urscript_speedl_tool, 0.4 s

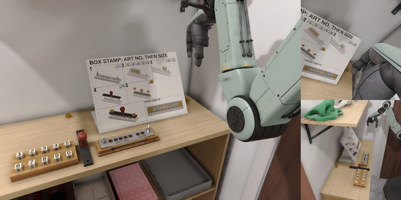R 153 187 713, 0 100 0, -10 0 99, 55, tips 20 4 149, 20 104 150, 8 52 89, -13 48 80. Camera 508, 1 45 89, 100 -3 0

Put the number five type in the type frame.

speedl(in_tool([0.269, -0.068, 0.079, -0.02, 0.01, -0.22]), a=5)
rq_move(181)
set_thumb([0.000, 0.026, 0.000])
set_index([0.000, -0.034, 0.000])
set_middle([0.000, 0.000, 0.000])
set_ring([0.000, 0.000, 0.000])
